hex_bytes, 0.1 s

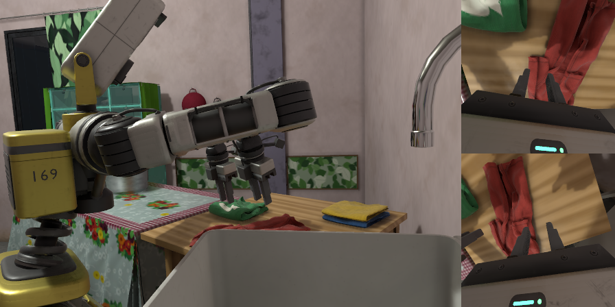R 75 248 1001, 19 95 25, 57 10 -82, 33. L -26 288 1175, 15 98 11, 57 0 -82, 34. Base. Camera 400, -1 12 99, 100 5 0

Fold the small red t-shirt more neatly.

8068187FD800800800B207A482E8217E97D77F9B1D800800800
